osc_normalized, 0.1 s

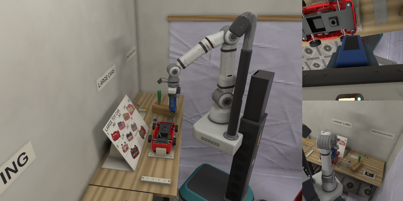R 280 261 243, -1 -1 -100, 43 -90 0, 42. Camera -390 1251 867, 58 -68 -45, -76 -64 -2

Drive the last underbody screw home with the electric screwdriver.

[0.000, 0.000, 0.000, 0.000, 0.000, 0.000, 0.42]
